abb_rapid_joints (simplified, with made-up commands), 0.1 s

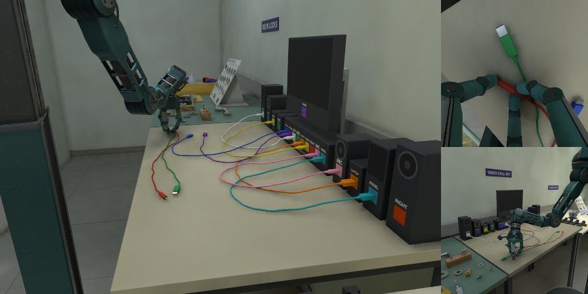R joints -49 27 83 35 -88 123, 348 402 868, 0 1 -100, 36 -93 -1, 25, tips 0 -38 152, 11 6 153, -11 6 153. Torso joints 695. Base. Camera 42 -922 1210, 36 88 -30, 92 -38 -3
MoveAbsJ [-48.6,26.9,82.6,35.3,-88.1,123.3], v10, fine, tool0;
g_MoveTo 25.3;
Set_thumb [0.0,-38.0,152.0];
Set_index [10.8,6.3,152.9];
Set_middle [-10.7,6.2,152.7];
Set_torso [695.5];
Set_base [0.0,0.0,0.0];

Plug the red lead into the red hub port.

g_MoveTo 10.5;
Set_thumb [0.0,-41.0,153.0];
Set_index [6.0,3.9,152.5];
Set_middle [-5.9,3.8,152.3];
